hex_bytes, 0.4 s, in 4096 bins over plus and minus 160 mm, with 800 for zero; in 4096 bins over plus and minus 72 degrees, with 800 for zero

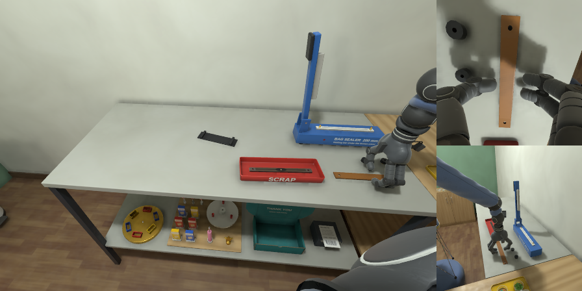R 566 574 496, 0 100 0, -8 0 -100, 42, tips 0 -33 159, 15 32 161, -15 31 161. Camera 590, 0 65 76, 100 1 0

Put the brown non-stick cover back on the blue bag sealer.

80A80A88C800800800CED80085E7FF8007A98018007A9801
